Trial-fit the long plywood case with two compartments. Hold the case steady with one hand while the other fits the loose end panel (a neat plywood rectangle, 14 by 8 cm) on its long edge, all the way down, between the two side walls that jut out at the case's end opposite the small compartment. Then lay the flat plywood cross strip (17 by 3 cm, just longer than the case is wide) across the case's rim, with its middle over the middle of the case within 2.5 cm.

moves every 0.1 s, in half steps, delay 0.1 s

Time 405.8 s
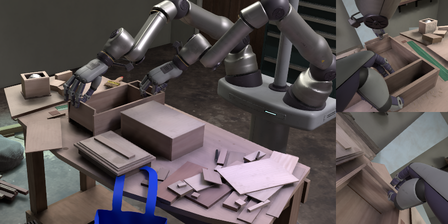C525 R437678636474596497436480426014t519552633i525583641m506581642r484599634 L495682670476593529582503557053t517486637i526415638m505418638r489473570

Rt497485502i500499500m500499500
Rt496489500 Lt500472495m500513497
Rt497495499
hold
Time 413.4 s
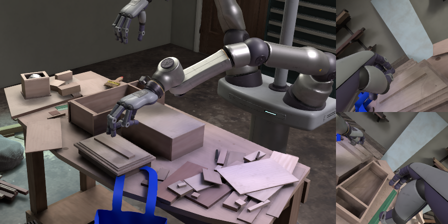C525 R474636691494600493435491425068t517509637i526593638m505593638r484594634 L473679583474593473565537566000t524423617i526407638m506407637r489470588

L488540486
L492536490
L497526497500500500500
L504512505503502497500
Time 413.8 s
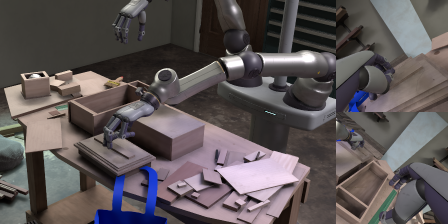C525 R474636691494600493435491425068t517509637i526593638m506593638r484594634 L471688580474593473565537566000t524422616i526407638m506407637r489470588

L511506511506502493500
L518496516511502489500
L524494522514504486500
L528492525515506485500
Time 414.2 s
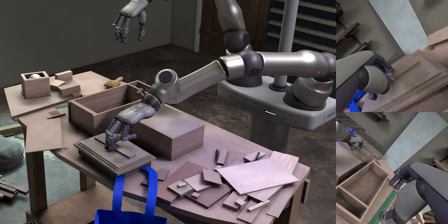C525 R474636691494600493435491425068t517509637i526593638m505593638r484594634 L473690582478595478567531567000t524422616i526406638m505406637r489470588

L529494523517504484500
L524500520514504486500
L518504518510504487500
hold
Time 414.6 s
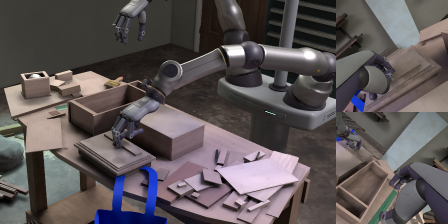C525 R474636691494600493435491425068t517509637i526593638m506593638r484594634 L479688587487599489572517567000t524422616i526406638m505405637r489470588

L505510507
L503510503
Li500501500
L503508501m500503500
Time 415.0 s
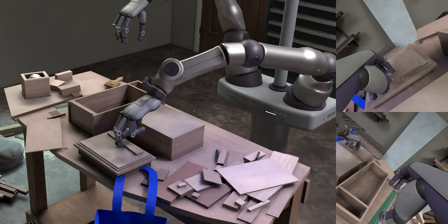C525 R474636691494600493435491425068t517509637i526593638m506593638r484594634 L480688589490599491573514567001t524422616i526406638m506403637r489470588

L503502501i500501500m500501500
L504496500i500499500m500499500
L504496498498498501500t500502500i500498500m500498500
L503498501497498503500t500503501i500497500m500497500
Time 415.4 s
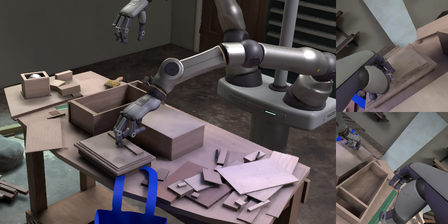C525 R474636691494600493435491425068t517509637i526593638m505593638r484594634 L481687589491599491573513567001t524422616i526406638m505404637r489470588

Lt496529514i501493500m500492500
Lt494541518m500494500
Lt494547516i500497500m500497500
L503506501500500500500t495545510i500502500m500502500
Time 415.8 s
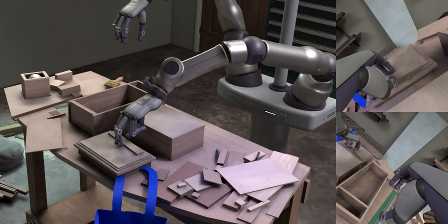C525 R474636691494600493435491425068t517509637i526593638m506593638r484594634 L481687589489599490573515567027t522442626i527400638m506397637r489470588

Lt497525503i500504500m500504500
Lt499511501i500504500m500504501
Lt500503500i500504500m500504500
Lt500502500i500504500m500504500
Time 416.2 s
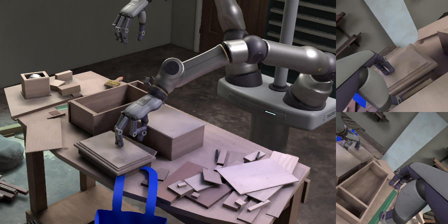C525 R474636691494600493435491425068t517509637i526593638m506593638r484594634 L481687589489599490573515567066t517484637i527403638m506400638r489470588

Li500505500m500505500
Li500501500m500501500
L494500496499500503500t500497500i500505500m500505500
L489500489495500504500i500505500m500505500
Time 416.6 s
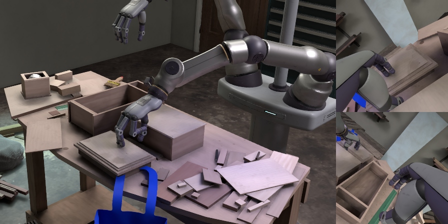C525 R474636691494600493435491425068t517509637i526593638m506593638r484594634 L481687589489599490573515567063t517485637i526407638m505405638r489470588

L488502488
L492500492499500503500t500497500i500505500m500505500
L495498498t500497500i500505500m500505500
Li500505500m500505500
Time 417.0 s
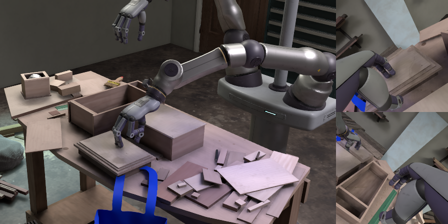C525 R474636691494600493435491425068t517509637i526593638m505593638r484594634 L479688587487598488572518567054t517482637i526413638m506410638r489470588

Lt500497500i500505500m500505500
Lt500497500i500505500m500505500
Lt500497500i500505500m500505500
Lt500497500i500505500m500505500
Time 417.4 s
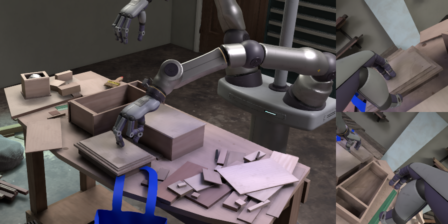C525 R474636691494600493435491425068t517509637i526593638m506593638r484594634 L479687587486598488572518567044t517478637i525419638m505417638r489470588

Lt500497500i500505500m500505500
Lt500497500i500505500m500505500
Lt500496500i500505500m500505500
Li500505500m500505500
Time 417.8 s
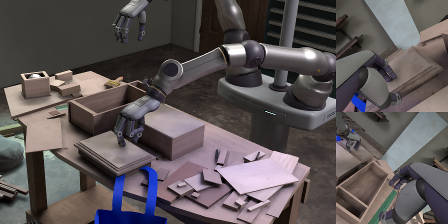C525 R474636691494600493435491425068t517509637i526593638m505593638r484594634 L479687587486598488572519567034t517475637i525426638m505423638r489470588

L500500500t499496500i500505500m500505500
Lt499496500i500505500m500505500
Lt500496500i500505500m500505500
Lt500496500i499505500m500505500
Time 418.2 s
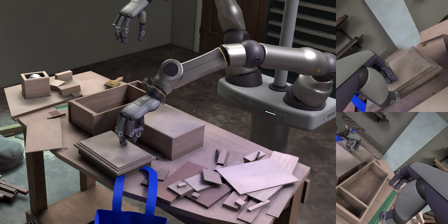C525 R474636691494600493435491425068t517509637i526593638m506593638r484594634 L479687587486598488572519567024t516471637i524432638m505429638r489470588

Lt500496500i499506500m500505500
Lt500496500i499506500m500505500
Lt500496500i499507500m500506500
L500502500t500496500i499507499m500506500
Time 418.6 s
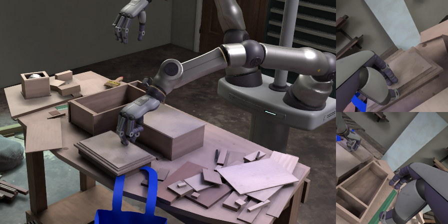C525 R474636691494600493435491425068t517509637i526593638m506593638r484594634 L479686587486598487572519567014t517466637i523437639m505434638r489470588

Lt500496500m500506500
Lt500495500m500506500
Lt500495500
Lt500495500i500501500
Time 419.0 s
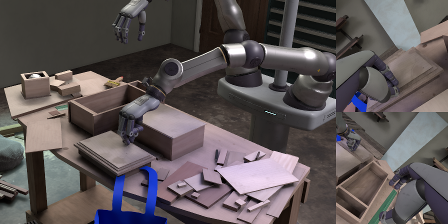C525 R474636691494600493435491425068t517509637i526593638m506593638r484594634 L479686586486598487572519567003t517461637i523443638m506440639r489470588

Lt500497499m500502499
Lt500494498i500503499m500503498r500501497
Lt501493498m500503498r500502495
L502496499t500497499i500499500m500499500r500501496
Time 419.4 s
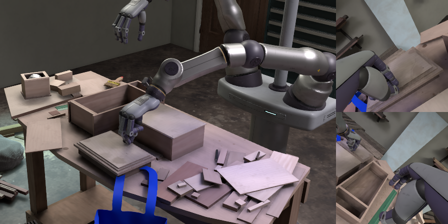C525 R474636691494600493435491425068t517509637i526593638m505593638r484594634 L479686587486598488572519567000t517459637i523445638m505444638r489470588

L504476498t500514501i502481503m500481503r500500499
L507454497500504500500t500535502i504461503m500460503r500499503
L517440493501508497500t500541500i504459500m500459500r500498504
L528446490500516496500
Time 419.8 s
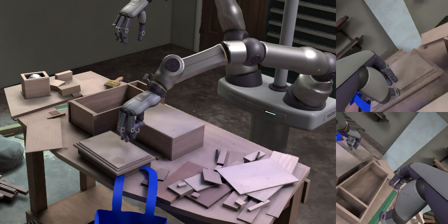C525 R474636691494600493435491425068t517509637i526593638m506593638r484594634 L480681586486598488573518566030t517472638i524426641m506425640r489471585

L542474491502526495500i501487497m500487497
L554494488503530492500m500495499
L556500490503532492500
L555500492503532492500i500499500m500499500
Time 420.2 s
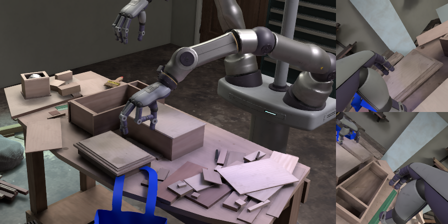C525 R474636691494600493435491425068t517509637i526593638m505593638r484594634 L488674584488599491584515553087t517500637i527397638m506397638r489469588

L553502491503532492500
L553500491503534492500
L554500490503534492500
L553498491503532492500
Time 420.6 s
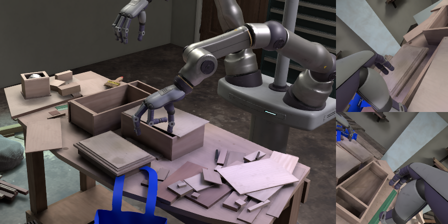C525 R474636691494600493435491425068t517509637i526593638m506593638r484594634 L500674582492600496595509531088t516501637i527396638m506396638r489469588

L553502491503532492500
L547500493503530492500
L538500493502524495500
L526500496503516497500
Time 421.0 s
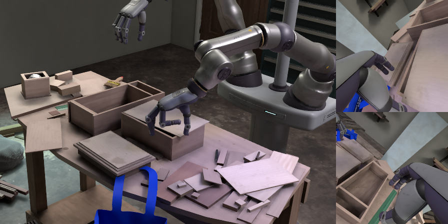C525 R474636691494600493435491425068t517509637i526593638m505593638r484594634 L512674581496600499600504507088t516501637i527396638m506396638r489469588

L512500497501508497500
hold
hold
hold
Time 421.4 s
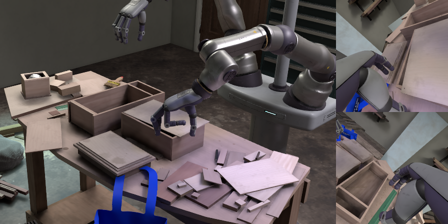C525 R474636691494600493435491425068t517509637i526593638m506593638r484594634 L515674580498600500600502500088t516501637i527396638m506396638r489469588

L500520500501500497500t500503500i500497500m500497500
L500540500500500494500
L500552500501498491500
L500554500501498491500
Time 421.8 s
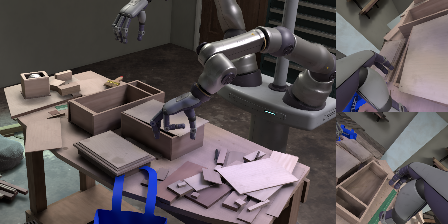C525 R474636691494600493435491425068t517509637i526593638m505593638r484594634 L515679580500600500600500500093t516503637i528394638m506394638r489469588

L499554498500500489500
L498546501501500491500
L498534501500500494500
L500522500
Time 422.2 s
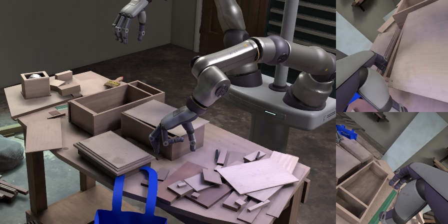C525 R474636691494600493435491425068t517509637i526593638m506593638r484594634 L515690580508600501600492500094t516504637i528393638m506393638r489469588

L500516500499500498500
L500512500
L500508500
hold
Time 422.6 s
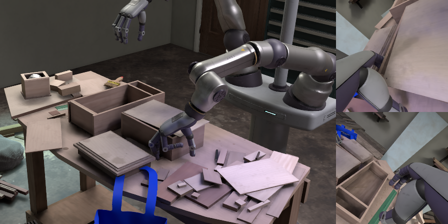C525 R474636691494600493435491425068t517509637i526593638m505593638r484594634 L515694580509600500600491500094t516504637i528393638m506393638r489469588

hold
L505504496
L510504492
L517504484
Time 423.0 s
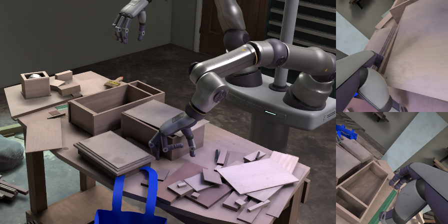C525 R474636691494600493435491425068t517509637i526593638m506593638r484594634 L516694580509600500600491500094t516504637i528393638m506393638r489469588

L523504477
L526504474499500498500i500503501
L526504474
L527502476495502498500
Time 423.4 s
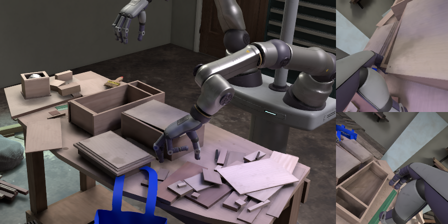C525 R474636691494600493435491425068t517509637i526593638m505593638r484594634 L520694576509600500600491500095t516504637i528392638m506393638r489469588

L525498477493502499500
L522498480493502499500i500499499
L520498481491502499500
L520498481489502500500i500499500
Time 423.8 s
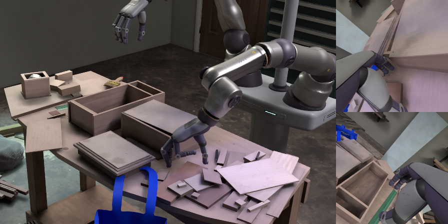C525 R474636691494600493435491425068t517509637i526593638m505593638r484594634 L525694570510599496600490499094t516504637i528394638m506393638r489469588

L519500483491502499500
L511498491
L504500498498500501500
L500500500
